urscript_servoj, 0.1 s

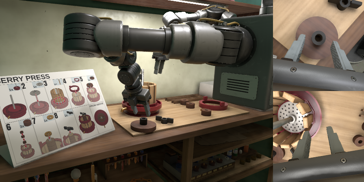R joints 117 0 -113 74 -69 23 -27, 611 -20 1033, 17 6 -98, 23 -97 -2, 34. L joints 98 63 -111 132 -48 -4 -95, 418 255 889, 17 -45 -88, -94 -35 0, 54. Torso joints 692. Base. Camera -278 831 1169, 77 -60 -20, -61 -79 2
servoj([2.0347, -0.0079, -1.9732, 1.2869, -1.1979, 0.4067, -0.4789]) # right
rq_move(176) # right
servoj([1.7144, 1.1027, -1.9432, 2.3032, -0.8411, -0.0778, -1.6579]) # left
rq_move(130) # left
set_torso([0.692])
set_base([0.000, 0.000, 0.0000])

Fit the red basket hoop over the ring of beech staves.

servoj([2.0271, 0.2002, -1.9568, 1.5582, -1.1037, 0.2715, -0.5391]) # right
servoj([1.7139, 1.1062, -1.9436, 2.3025, -0.8405, -0.0762, -1.6618]) # left
set_base([0.000, 0.000, -0.0001])
